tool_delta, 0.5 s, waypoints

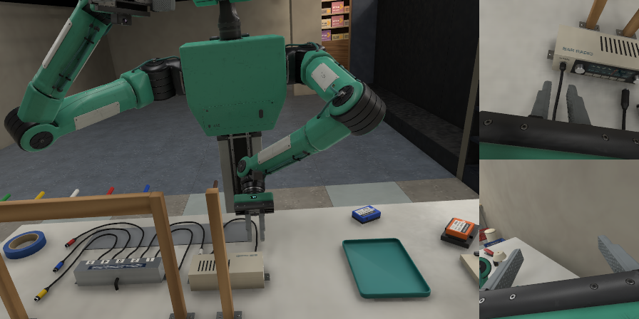R -180 -57 705, 65 7 -75, -74 -17 -66, 110. L -5 540 772, -2 60 -80, -100 0 3, 23. Camera 589, -3 37 93, 100 9 0

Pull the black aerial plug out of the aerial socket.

R500500500500500500500 L511503549499500501496
